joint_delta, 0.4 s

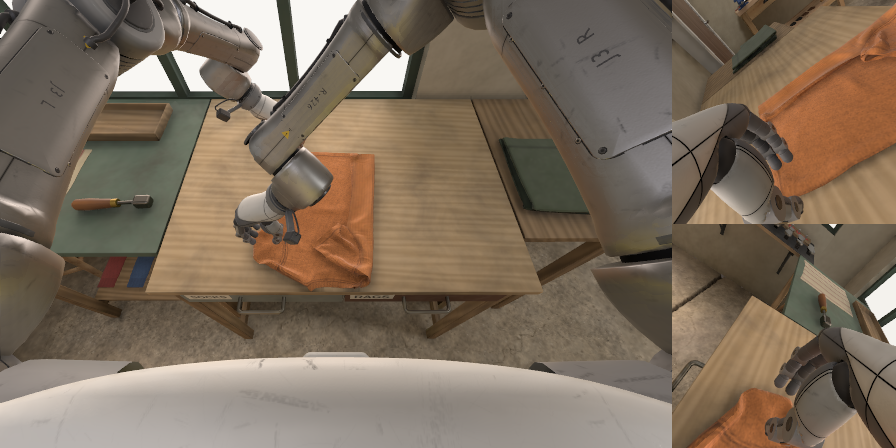R joints 109 11 -117 100 -135 13 -109, 425 162 881, 0 0 -100, 16 99 0, 35, tips 14 25 134, 25 76 135, 6 77 135, -12 77 132. L joints 95 26 -138 49 -165 -52 -104, 717 144 869, 0 0 -100, 3 100 0, 39, tips 14 -23 134, 25 -78 135, 6 -79 135, -12 -79 132. Torso joints 765. Base. Head 0 59. Camera 125 2 1447, 51 0 -86, 0 -100 0

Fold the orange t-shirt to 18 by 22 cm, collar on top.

R468411463396489439488501t500500500 L439440500393502469496499t500500500i500500500m500501500r500501500
